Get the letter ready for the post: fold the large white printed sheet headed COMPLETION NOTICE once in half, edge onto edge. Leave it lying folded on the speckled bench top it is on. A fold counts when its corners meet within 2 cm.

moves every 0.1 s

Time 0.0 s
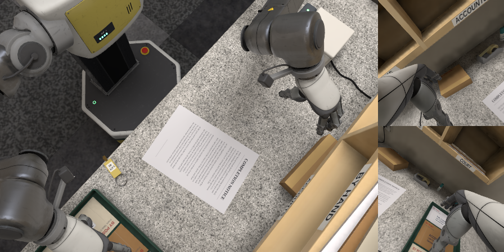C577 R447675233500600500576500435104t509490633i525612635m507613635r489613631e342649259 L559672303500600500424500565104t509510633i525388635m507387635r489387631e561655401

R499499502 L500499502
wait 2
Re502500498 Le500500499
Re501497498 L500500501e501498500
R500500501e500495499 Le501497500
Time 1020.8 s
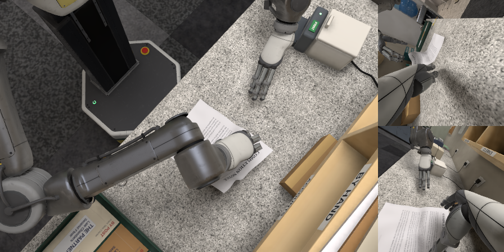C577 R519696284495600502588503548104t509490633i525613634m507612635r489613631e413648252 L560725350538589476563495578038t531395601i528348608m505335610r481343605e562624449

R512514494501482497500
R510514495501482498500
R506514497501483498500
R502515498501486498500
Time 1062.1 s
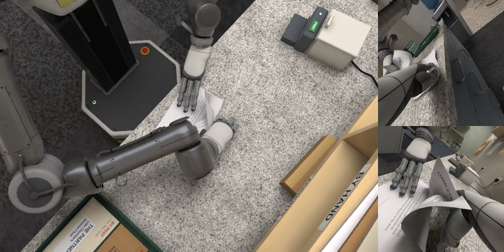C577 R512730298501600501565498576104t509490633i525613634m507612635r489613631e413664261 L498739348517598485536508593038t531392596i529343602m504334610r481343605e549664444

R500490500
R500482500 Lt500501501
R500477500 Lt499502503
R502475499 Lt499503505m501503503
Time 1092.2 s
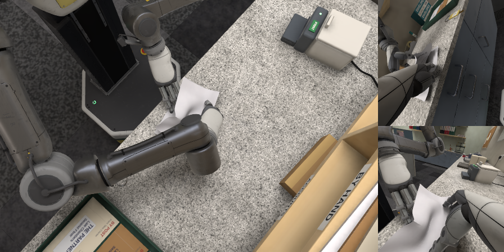C577 R498728313466591524560502580073t509490633i517612634m507547580r489543572e419663262 L476734347523596515476491597040t530395601i529345605m505334610r481344605e522693423

hold
hold
Li501500500
hold
hold
hold
Li500501500
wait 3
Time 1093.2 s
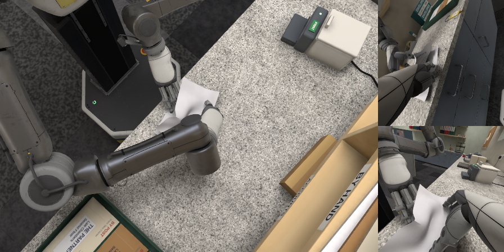C577 R498728313466591524560502580073t509490633i517612634m507547580r489543572e419663262 L476734347523596515476491596039t530395601i529346604m505334610r481344605e522693423

Li500499500
hold
hold
R501499500499500500500 L499501501
R503499500498500499500
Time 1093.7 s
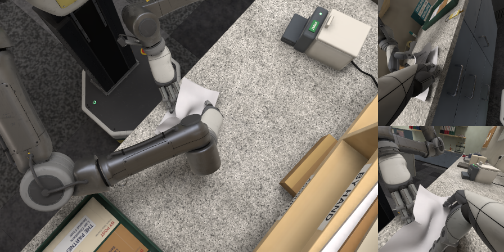C577 R498728313466591523560502580073t509490633i517612634m507547580r489543572e419663262 L476735347523596515476491596040t530395601i529345604m505334610r481344605e522693423

R503499500498500498500 L500502501
R503500500498500498500 Le503497497
R502500500497500499500 Li500501501m501503503
R503501500497500500500
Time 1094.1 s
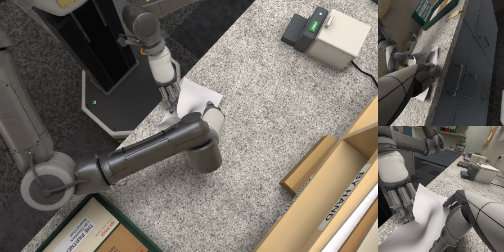C577 R500728313468593520560503580073t509490633i517612634m507547580r489543572e420663262 L476735347523596515476491597040t530395601i529344604m504334609r481344605e523693423

R503501500497500500500
R503501500496500500500 Li500501501
R502501500496500500500 Lm502503503
R501501501496500500500
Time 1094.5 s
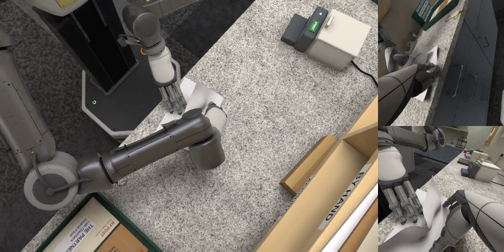C577 R501729312468593516560507580073t509490633i517612634m507547580r489543572e421662262 L476735347523596515476491597040t530395601i529345604m504334609r481344605e523693423

R501500501495500502500
R501498502493500504500 L499500501i500502502m502503504
R501495503492500505500
R501494503492500505500i499499500
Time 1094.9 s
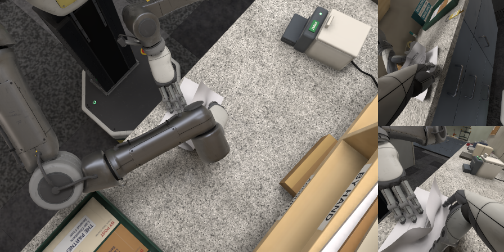C577 R501728312464593507560517578073t509490633i517613634m507547580r489543572e425660262 L476735346523596515475491597039t530395601i529345604m505334610r481344605e523693423

R500496502495500504500
R500498501i499499500
Li500501501
hold
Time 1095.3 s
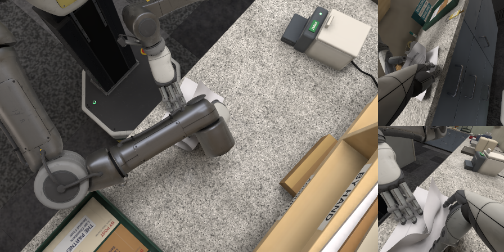C577 R502727313460592503559523578073t509490633i516612634m507547580r489543572e427659263 L476735346523596515475491597039t530395601i529346605m505334610r481344605e523693423

hold
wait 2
Li500500501
hold
hold
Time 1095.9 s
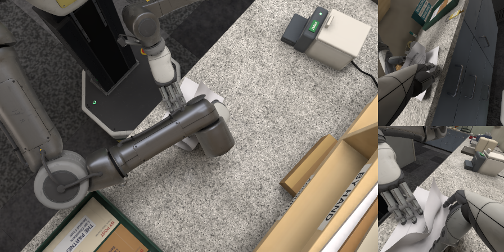C577 R502727313461592503559523578073t509490633i516612634m507547580r489543572e427659263 L476735347523596515475491597040t530395601i529345605m505334610r481344605e522693423

Ri501499500
Ri501498501
Ri501497501
Ri500496501
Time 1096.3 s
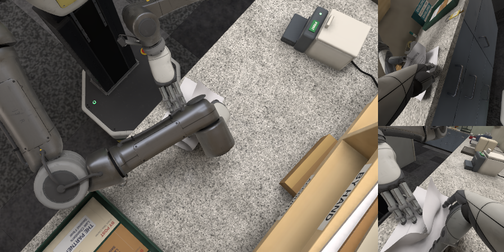C577 R502727313461592503559523578072t509490633i517610635m507547580r489543572e427659263 L476735347523596515475491597040t530395601i529345605m505334610r481344605e522693423

Ri500496501 Li500501500
Ri500496501
hold
Ri500496501
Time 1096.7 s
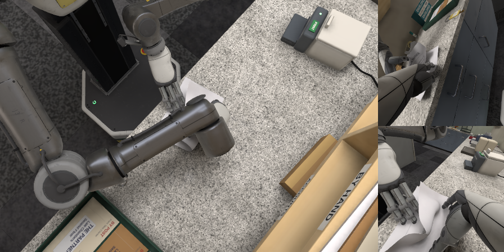C577 R502727313461592503559522578070t509490633i517607636m507547580r489543572e427659263 L476735347523596515475491597039t530395601i529345604m505334610r481344605e522693423

hold
hold
Ri500497501
Lm501504504
hold
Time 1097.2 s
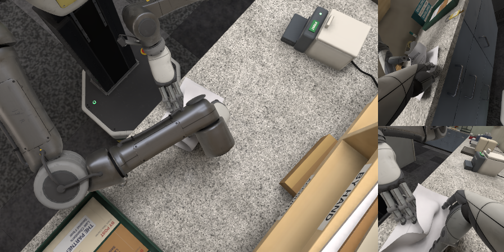C577 R502727313461592503559522578069t509490633i517605636m507547580r489543572e427659263 L476735347523596515476491597039t530395601i529346605m505334610r481344605e522693423

hold
Ri500498500
Ri499499500 Li501500500
Ri499500500 Lm501503504
hold
Li501499500
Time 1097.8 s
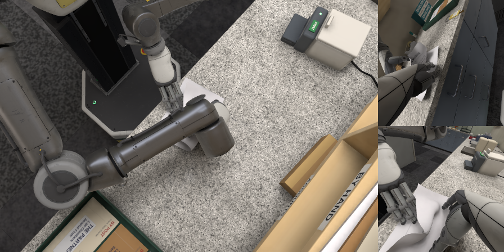C577 R501727313461592503559522578070t509490633i516605636m507547580r489543572e427659263 L476735347523596515476491597039t530395601i529346604m505334610r481344605e522693423

Ri500500499 Li500499500
Ri500501499
Ri501502499
Ri501501500
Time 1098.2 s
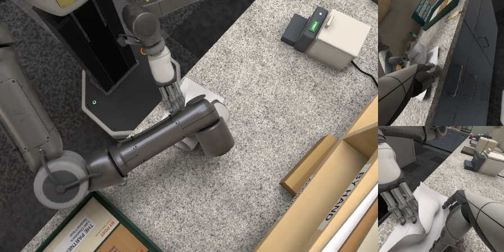C577 R501727313461592503559522578070t509490633i516606635m507547580r489543572e427659263 L476735347523596515476491597040t530395601i529344604m505334610r481344605e523693423

Ri501499500
Ri500498501 Lm501503503
Ri500497501
Ri500497501
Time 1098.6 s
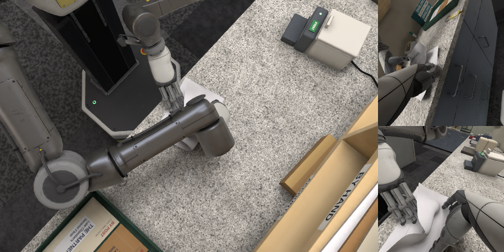C577 R502727313461592503559522578070t509490633i517606636m507547580r489543572e427659263 L476735347523596515476491597040t530395601i529344604m505334610r481344605e523693423

Ri500497501
Ri500497501
Li499500500
hold
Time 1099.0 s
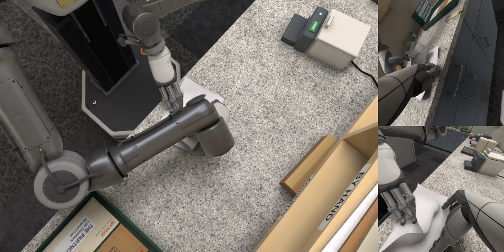C577 R502727313461592503559522578069t509490633i517604636m507547580r489543572e427659263 L476735347523596515476491597040t530395601i529344604m505334610r481344605e523693423

Ri500498500
Ri500499500
hold
Lm501504503
Ri500499500
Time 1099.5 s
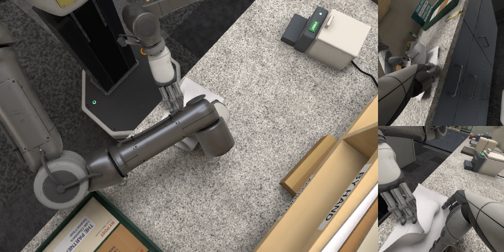C577 R502727313461592503559522578069t509490633i517605636m507547580r489543572e427659263 L476735347523596515476491597040t530395601i528344604m505334610r481344605e523693423

hold
Li501501500m501503504
Lm501504505
Li501501501m501503504
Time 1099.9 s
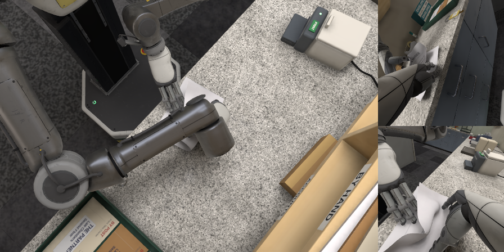C577 R502727313461592503559522578069t509490633i516605636m507547580r489543572e427659263 L476735347523596515476491597039t530395601i529345604m505335610r481344605e523693423

hold
Ri500498501
hold
hold
Lm500503504
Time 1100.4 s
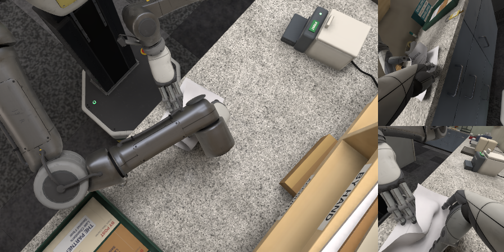C577 R502727313461592503559522578069t509490633i516604637m507547580r489543572e427659263 L476735347523596515476491597039t530395601i529345605m505335610r481344605e523693423

Ri500500499
Ri500501499
hold
hold
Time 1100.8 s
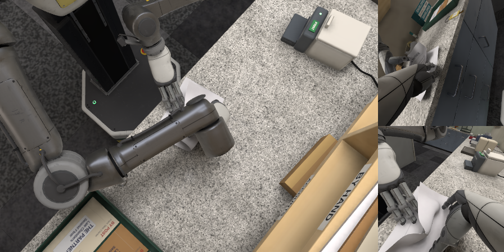C577 R501727313461592503559522578070t509490633i516605636m507547580r489543572e427659263 L476735347524596514476491597039t530395601i529345605m505335611r481344605e523693423

hold
Ri500499501
Ri500498501 Lm501502503
hold
hold
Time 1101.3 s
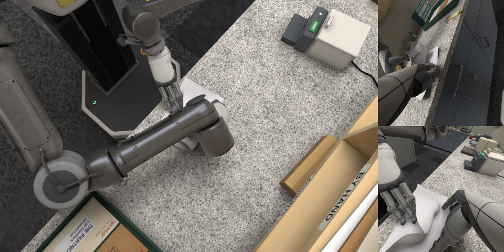C577 R502727313461592503559522578069t509490633i516604636m507547580r489543572e427659263 L476735347524596514476491597040t530395601i529345605m505334610r481344605e523693423

Lm500501500
Ri501500500
Lm500500499
Lm500501500
R500500500501498500500 Lm501501499
R502500499502496501500i500500499 Lm501501499
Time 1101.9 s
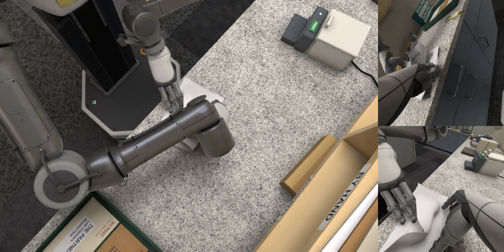C577 R502727312461592504558522579070t509490633i517605636m507547580r489543572e428659263 L476735347524596514476492597039t530395601i529345605m505335611r481344605e523693423

R503500498503495502500 Lm501500498
R503501498503494503500 Lm501499496
R503501499503494502500i499499501 Lm501498495
R502500500503495502500i499498501 Lm500497493
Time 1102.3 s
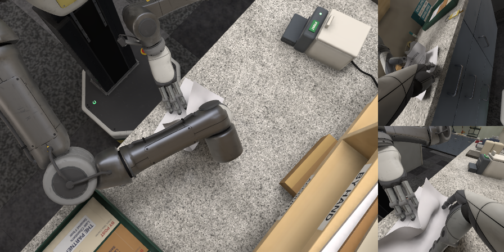C577 R503728311457590505550519584069t509490633i517605636m507547580r489543572e432659265 L476735347523596515476491597040t530395601i529344604m505334607r481344605e523693423

R500500500504496501500i499497501 Li499501501m500499499
R500501499505498499500
R499502499505500499500
R499502499505500499500i501499500 Lm500502503
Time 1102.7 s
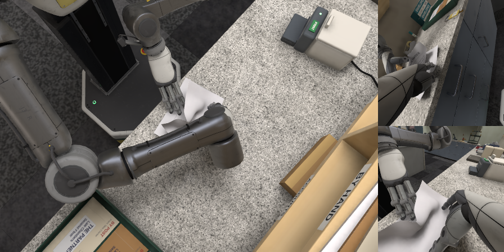C577 R503728311457590510548513587068t509490633i516603636m507547580r489543572e432660266 L476735347523596515476491597041t530395601i529344603m505333607r481344605e523693423

R499502499505499498500
R499503499505499498500 Li500502502
R499503499505500499500 Lm500501502
R499504499505500499500 Li500502503m499501502
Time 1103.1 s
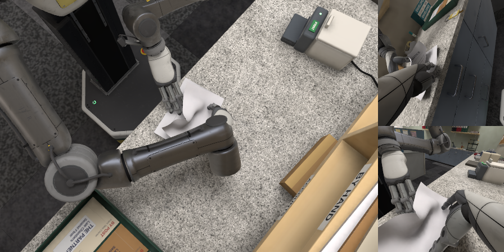C577 R503730311459590516548506588068t509490633i517603636m507547580r489543572e431662266 L476735347523596515476491597040t530395601i529345604m505333609r481344605e523693423

R499503500504500499500
Ri500499500 L500501501m499502502
Li500502502
Lm499502502
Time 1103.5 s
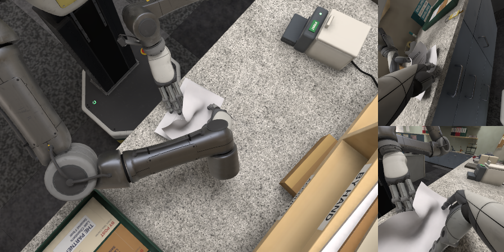C577 R503730311460590520548502588068t509490633i517602636m507547580r489543572e431663267 L476735347523596515476491597040t530395601i529345605m505334609r481344605e523693423

Ri499498501
hold
L500499501
L500496501m500502503
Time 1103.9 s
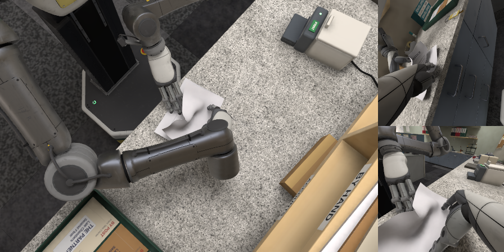C577 R503730311460590520548502588068t509490633i517601637m507547580r489543572e431663267 L476734347523596515476491597039t530395601i529345605m504335610r481344605e523693423

Ri499500500 L497495504502502499500
L494495508503506497500m501500500
Ri499502499 L491495513504508496500i500499499m500499499
Ri499503499 L489495517504509496500m500499498
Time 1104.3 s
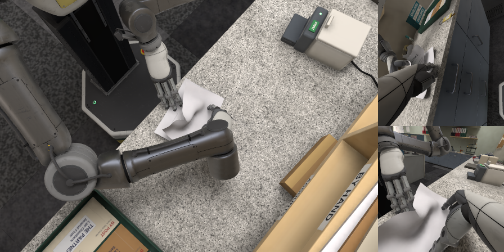C577 R503730311460590520548502588068t509490633i517602637m507547580r489543572e431663267 L474732350529594517484487598039t530395601i529346606m505335611r481344605e523692422

Ri499503499 L491495517503512497500
Ri499503499 L495496517502514498500e516488503
L500497517501517499500e523482507
Rt500499499 L502498518501518500500e527479512
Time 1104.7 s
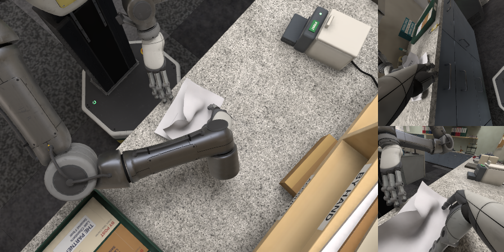C577 R503730311460590520548502588069t509490633i516603636m507547580r489543572e431663267 L472731357535593512506486599039t530395601i529345605m505335610r481344605e528688423

L505498519500519500500e529476515
Rt500500499 L507498520500519500500
Ri500501500 L506499514500513501500
Rt500502500 L503499506501505501500
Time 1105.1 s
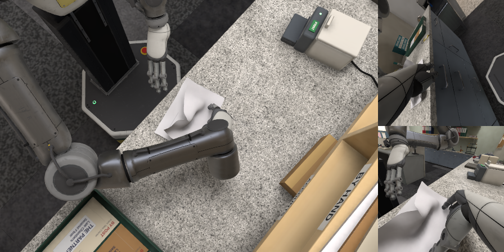C577 R504730311460590520548502588069t509490632i517604636m507547580r489543572e431663267 L475730363536593503527486595039t530395601i529345605m505335610r481344605e538679430

Rt500502501
Rt501503501
Ri500499500
hold
L499500501
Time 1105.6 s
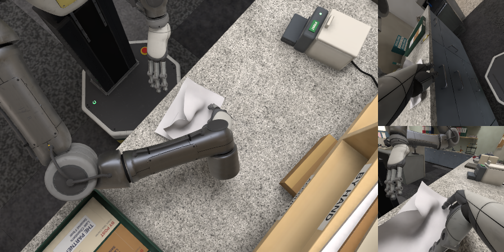C577 R503730311460590520548502588067t509492633i517605636m507547580r489543572e431663267 L475730363536593504527485595039t530395601i529345605m505335610r481344605e539679430

Ri499498501
Ri499498501
Ri499498500
hold
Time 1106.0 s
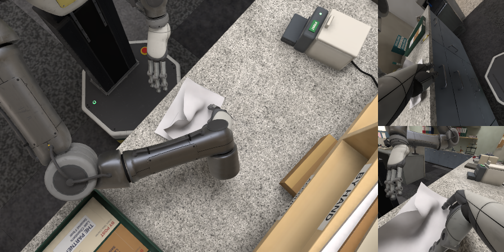C577 R503730311460590520548502588067t509493633i516604636m507547580r489543572e431663267 L475730363536593504527485595039t530395601i529345605m505335610r481344605e539679430

Ri500499500
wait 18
Ri499499500
hold
hold
hold
hold
hold
Ri499498500
Ri500498500
hold
Ri500497501
hold
Ri500496501
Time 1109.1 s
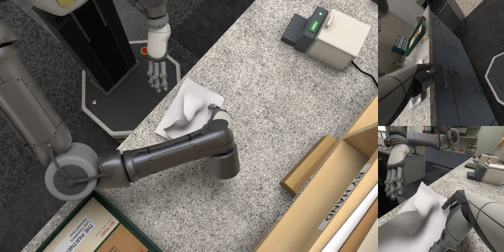C577 R504730311460590520548502588066t509493633i517604636m507547580r489543572e431663267 L475730364536593504527485595039t530395601i529345605m505335610r481344605e539679430

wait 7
Ri499498500
hold
hold
hold
Ri499497501
hold
hold
Ri500497500
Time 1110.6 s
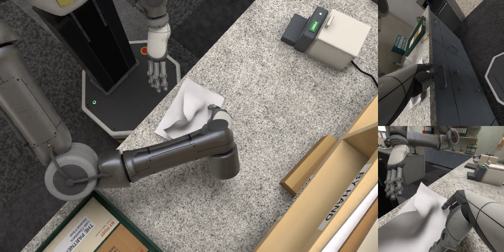C577 R504730311460590520548502588066t509493633i516603637m507547580r489543572e431663267 L475730363536593504527485595039t530395601i529345605m505335610r481344605e539679430

Ri500498500
hold
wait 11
L491498494499493500500
L484497488498485501500
